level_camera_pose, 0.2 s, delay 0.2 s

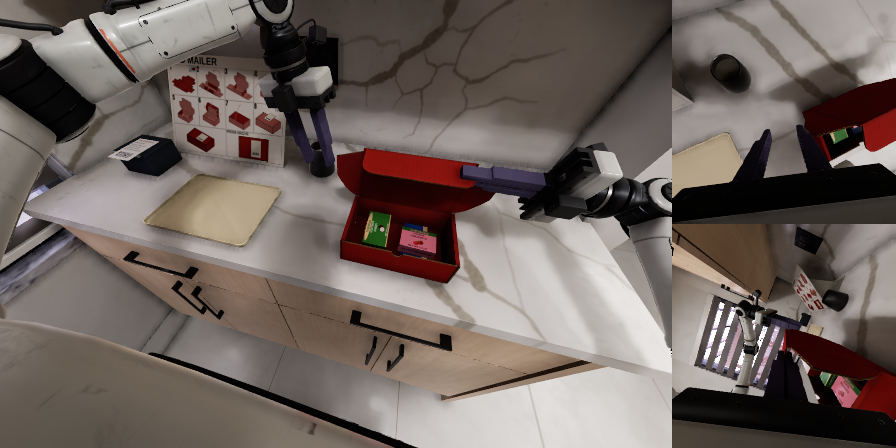R 225 229 320, -96 -1 27, 6 97 23, 2. L -38 270 445, 22 97 3, 85 -18 -50, 46. Base. Head 16 48. Camera 1347, 0 74 67, 100 0 0
R556557330404499527506597523002 L490568361522597503585482450046 B500500500 E500500

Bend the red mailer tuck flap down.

R557562333404499526522556580000 L490568361522597503584482450046
